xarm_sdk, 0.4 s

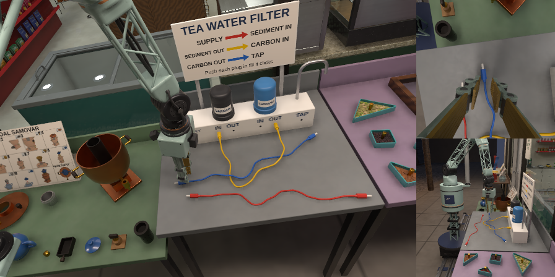R 422 510 57, -10 3 -99, 26 97 0, 28. Camera 597 -95 832, -8 70 -71, 99 -5 -15
arm.set_servo_cartesian([421.8, 509.6, 56.6, -180.0, -5.8, 165.0])
arm.set_gripper_position(134)

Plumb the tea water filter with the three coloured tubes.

arm.set_servo_cartesian([413.3, 508.5, 50.5, -180.0, -5.9, 172.5])
